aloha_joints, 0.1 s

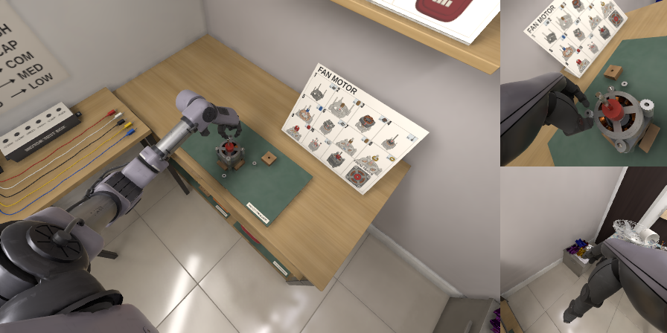R joints -3 7 135 -21 -100 67, 403 -362 247, 31 13 -94, 38 -92 0, 96, tips 15 -12 123, 26 105 124, 5 106 125, -16 106 122, -40 102 103. L joints 11 35 88 52 -66 -29, 524 443 104, 0 0 -100, -90 43 0, 10, tips 15 -29 125, 22 -65 126, 5 -43 74, -11 -40 66, -27 -38 59. Torso joints 480. Base. Head 43 63. Camera 206 43 834, 33 31 -89, 68 -73 0
[0.199, 0.603, 1.530, 0.904, -1.159, -0.511, 0.11, 0.015, -0.029, 0.125, 0.022, -0.065, 0.126, 0.005, -0.043, 0.074, -0.011, -0.040, 0.066, -0.027, -0.038, 0.059, -0.051, 0.122, 2.349, -0.371, -1.748, 1.162, 1.00, 0.015, -0.012, 0.123, 0.026, 0.105, 0.124, 0.005, 0.106, 0.125, -0.016, 0.106, 0.122, -0.040, 0.102, 0.103, 0.480, 0.000, 0.000, 0.000, 0.754, 1.101]

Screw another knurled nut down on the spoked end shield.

[0.200, 0.600, 1.523, 0.903, -1.154, -0.519, 0.03, 0.015, -0.035, 0.125, 0.021, -0.060, 0.126, 0.005, -0.043, 0.074, -0.011, -0.040, 0.066, -0.027, -0.038, 0.059, -0.051, 0.121, 2.349, -0.372, -1.748, 1.162, 1.00, 0.015, -0.012, 0.123, 0.026, 0.105, 0.124, 0.005, 0.106, 0.125, -0.016, 0.106, 0.122, -0.040, 0.102, 0.103, 0.480, 0.000, 0.000, 0.000, 0.754, 1.101]
